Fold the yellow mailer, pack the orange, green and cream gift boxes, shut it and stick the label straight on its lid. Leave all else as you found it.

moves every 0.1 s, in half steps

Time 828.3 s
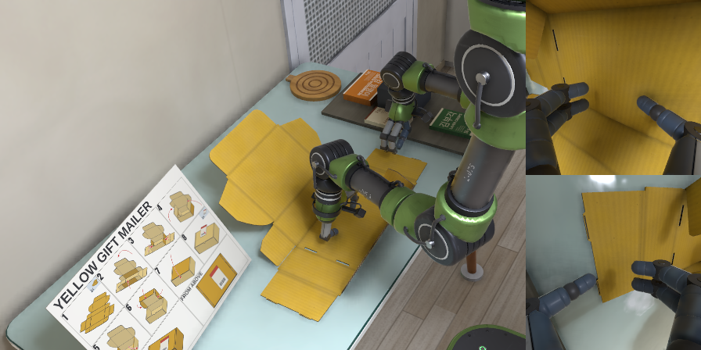C540 R550770576475590464449456426043t500470629i512529631m488529631e613699520 L509769517523587543446548431059t500538637i512462638m488462638e551698434

Rm500501500
Ri500501500
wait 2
R498508496
R495518494
R493522491
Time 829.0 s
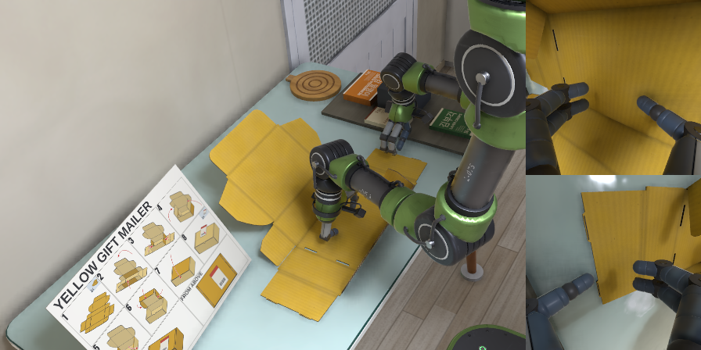C540 R550772576475590464449456426045t500468630i512531631m488530631e613699521 L509769517523587543446548431059t500538637i512462638m488462638e551698434

R491518489
R489510485
R488506481498500500500
R491504485489500507500
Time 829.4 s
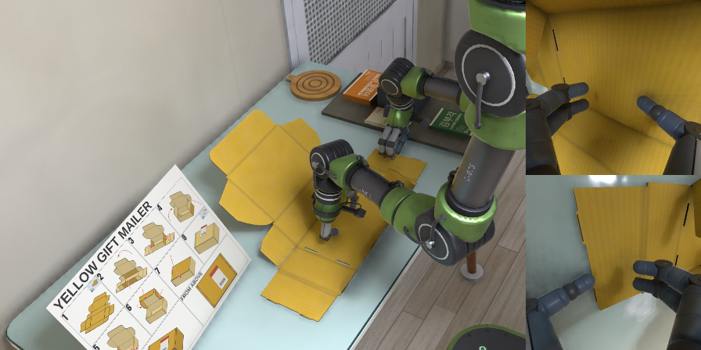C540 R549773574475590464449456426043t500470629i512531631m488530631e613699520 L509769517523587543446548431059t500538637i512462638m488462638e551698434

R495500492479500514500
R500500498472500521500t500499502
R500500498468500523500t500499502
R502500498468500523500
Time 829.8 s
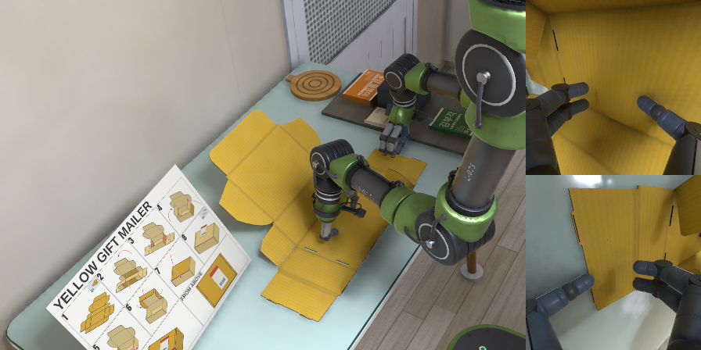C540 R549772574467582453453443433044t500469628i512531631m488530631e612698523 L509769517523587543446548431059t500539637i512462638m488462638e551698434

R500500498470500521500
R497496494477498514500
R497494492483498510500t500498503
R495494490t500499502
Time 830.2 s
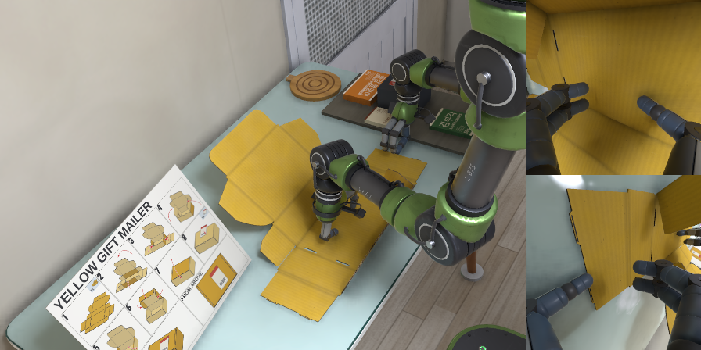C540 R549771574460572444459431440047t500467630i512531631m488530631e612697527 L509769517523587543446548431059t500539637i512462638m488462638e551698434

R495490488489500507500 Lt500523502
R493486489489500507500
R495482488489500507500t500503500
R493476489489498507500t500506499
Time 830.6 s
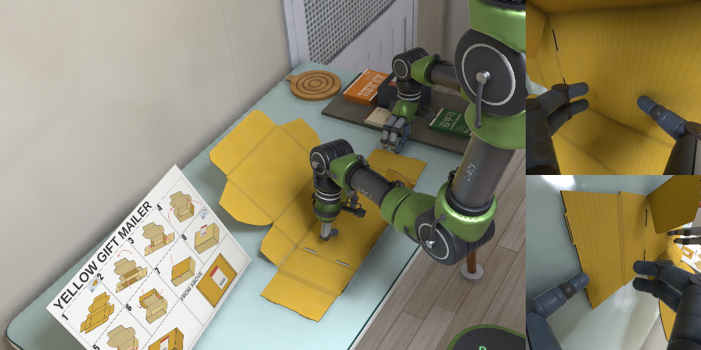C540 R549768574458568440461427444052t500462632i512531631m488530631e612697527 L509769517523588543446548431059t500539637i512462638m488462638e551698434

R493472487491498507500t500508498
R488464479492500505500t500510498
R481458472496500502500t500510498 Lt500522502
R476458462500500498500t500510498
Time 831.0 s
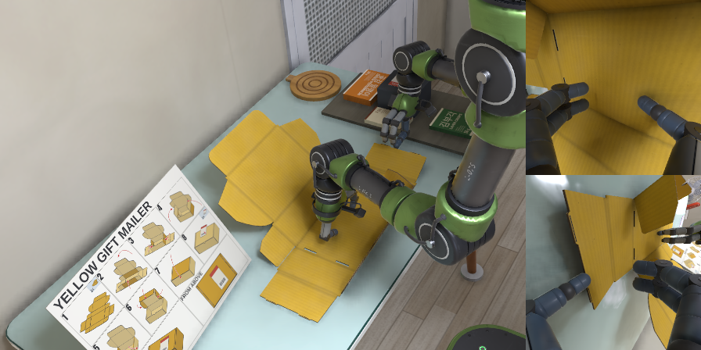C540 R548762573456566439462425446048t500465630i512531631m488530631e612698527 L509769517522588542446547431060t500539637i512462638m488462638e551698434

R472462455504498498500t500509499
R467470449504500496500
R465476447504500496500 Lt500521502
R467482449500500498500t500498503
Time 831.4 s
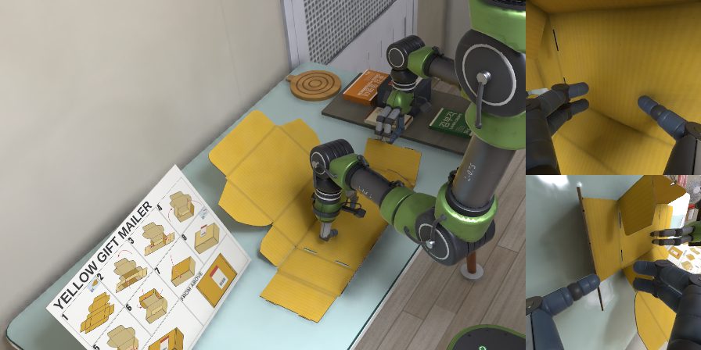C540 R544756567458569441461428443037t500476626i512531631m488530631e613699522 L509769517522588543446547431060t500539637i512462638m488462638e551698434

R467488451496498502500t500495504 Lt500521502
R472494455t500493504
R474500460492500503500t500491504
R483502471494500503500t500490504
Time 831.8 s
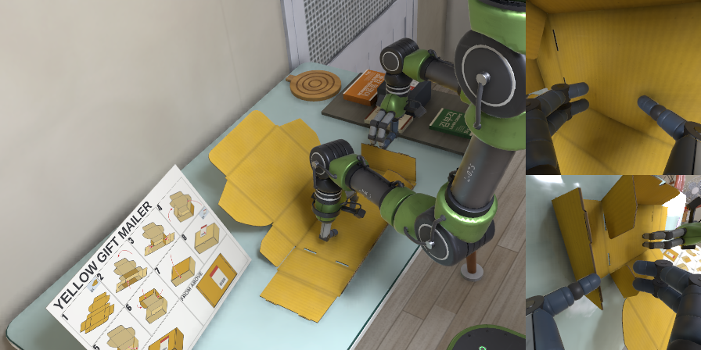C540 R538753559458569440461427443037t500476628i512531631m488530631e614699520 L509769517522588543446548431060t500539637i512462638m488462638e551698434

R493504487t500488504
R509506509498500500500t500488504 Lt500521502
R523508530500500498500t500487504 L507526493
R534510545t500486504
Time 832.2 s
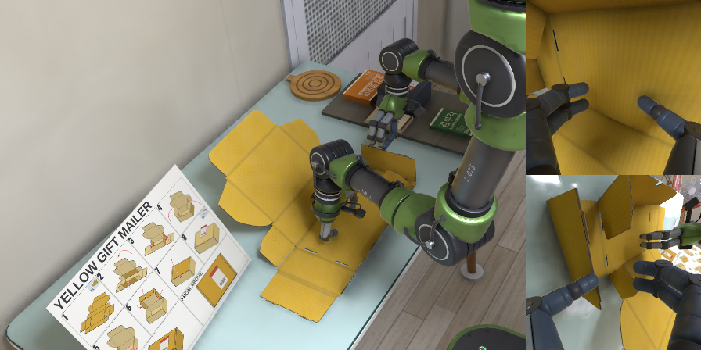C540 R539753560458568440461427444040t500474628i512531631m488530631e613699520 L509769517522588543446548431060t500539637i512462638m488462638e551698434

R539514551t500486504
R539516551500500500500t500486504
R535512547t500489503
R523494532502500500500t500494501
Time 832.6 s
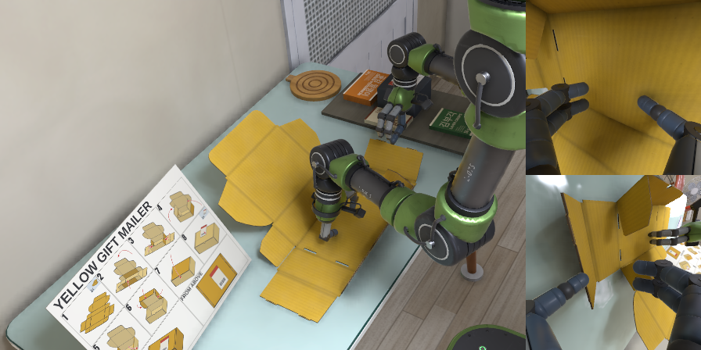C540 R546755569458568440461427444053t500460632i512531631m488530631e613698523 L509769517522588543446547431060t500539637i512462638m488462638e551698434

R512476519502500498500t500504499
R505476506t500509498
R500486500502500498500t500509498
hold
